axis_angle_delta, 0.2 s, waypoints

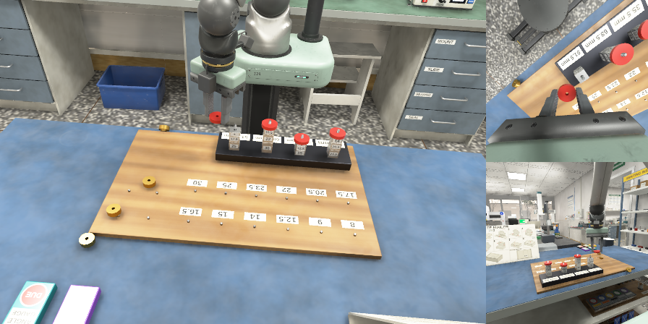R 501 -107 127, -3 -1 -100, 53 85 -3, 35. Base. Camera 1186 -27 579, -76 -2 -65, -6 100 5

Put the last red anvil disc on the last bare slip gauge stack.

position: 0.0 3.2 0.5; rotation: 0.03 0.10 0.99 5.2; gripper: 2.5
base: 0.0 0.0 0.0
